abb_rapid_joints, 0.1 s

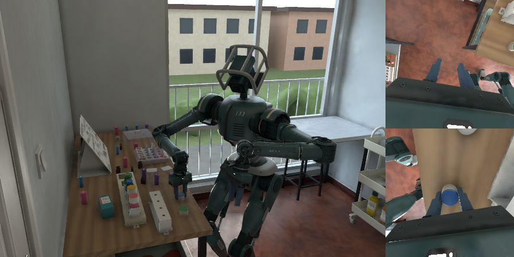R joints 61 28 -84 104 -116 88 -7, 392 -69 21, 0 1 -100, 99 -13 0, 36. L joints 95 71 -93 117 80 -83 27, 445 324 197, 26 5 -97, -32 -94 -13, 40. Torso joints 367. Base. Camera 1285 1023 853, -63 -71 -32, -75 66 1
T_ROB_R: MoveAbsJ [61.1,27.9,-84.1,104.0,-116.3,87.9,-7.4], vmax, fine, tool0;
T_ROB_R: g_MoveTo 36.4;
T_ROB_L: MoveAbsJ [95.1,71.1,-92.8,117.1,79.7,-82.8,27.2], vmax, fine, tool0;
T_ROB_L: g_MoveTo 40.2;
Set_torso [366.6];
Set_base [0.0,0.0,0.0];

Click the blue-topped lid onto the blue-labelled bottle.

T_ROB_R: MoveAbsJ [61.8,28.1,-83.5,104.8,-115.5,88.9,-7.0], vmax, fine, tool0;
T_ROB_R: g_MoveTo 24.6;
